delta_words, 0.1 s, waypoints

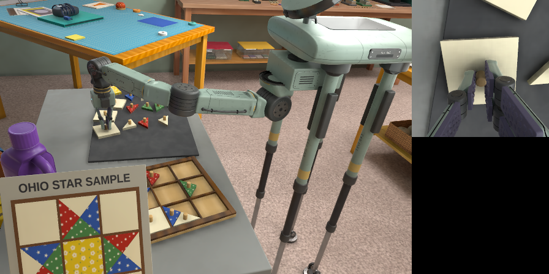R -360 706 1171, 0 100 0, 89 0 46, 10. Base. Camera 750, 4 53 85, 100 -7 0

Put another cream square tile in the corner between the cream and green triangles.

R right 12 up 30 near 12 tipaway 0 close 10 B500500500
